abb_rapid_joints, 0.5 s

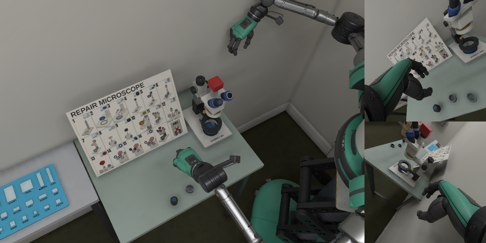R joints 56 75 -41 83 107 -75 -49, 502 -421 235, 0 0 -100, 64 77 0, 46, tips 15 16 125, 24 77 126, 6 77 125, -10 40 66, -21 39 59. L joints 59 49 -52 99 70 -55 -2, 574 141 200, 13 -11 -98, -74 65 -18, 36, tips 15 -21 124, 24 -72 125, 6 -72 125, -10 -40 66, -22 -40 59. Torso joints 280. Base. Camera 479 617 1229, 13 -52 -84, -96 -27 2
T_ROB_R: MoveAbsJ [55.9,75.3,-40.7,83.0,107.0,-74.5,-48.7], vmax, fine, tool0;
T_ROB_R: g_MoveTo 45.7;
T_ROB_R: Set_thumb [15.3,16.4,124.5];
T_ROB_R: Set_index [23.9,77.2,125.5];
T_ROB_R: Set_middle [6.1,77.0,125.3];
T_ROB_R: Set_ring [-9.8,39.7,66.3];
T_ROB_R: Set_little [-21.1,38.9,59.5];
T_ROB_L: MoveAbsJ [59.4,49.4,-51.9,99.1,70.4,-55.2,-2.2], vmax, fine, tool0;
T_ROB_L: g_MoveTo 35.8;
T_ROB_L: Set_thumb [14.5,-21.3,124.4];
T_ROB_L: Set_index [23.5,-72.3,125.2];
T_ROB_L: Set_middle [5.9,-71.9,125.3];
T_ROB_L: Set_ring [-9.8,-40.3,66.1];
T_ROB_L: Set_little [-21.5,-39.6,59.1];
Set_torso [280.4];
Set_base [0.0,0.0,0.0];

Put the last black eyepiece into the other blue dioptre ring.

T_ROB_R: MoveAbsJ [55.8,75.3,-40.7,83.1,107.0,-74.4,-48.7], vmax, fine, tool0;
T_ROB_R: g_MoveTo 45.6;
T_ROB_R: Set_thumb [15.3,16.3,124.5];
T_ROB_R: Set_ring [-9.8,39.8,66.3];
T_ROB_R: Set_little [-20.9,38.8,59.5];
T_ROB_L: MoveAbsJ [57.5,46.6,-53.8,82.0,75.5,-56.2,-18.7], vmax, fine, tool0;
T_ROB_L: g_MoveTo 35.4;
T_ROB_L: Set_thumb [14.7,-21.2,124.4];
T_ROB_L: Set_index [23.4,-71.6,125.2];
T_ROB_L: Set_middle [5.9,-71.7,125.3];
T_ROB_L: Set_ring [-9.8,-40.2,65.4];
T_ROB_L: Set_little [-21.3,-39.5,58.8];
Set_base [-0.2,0.0,0.0];
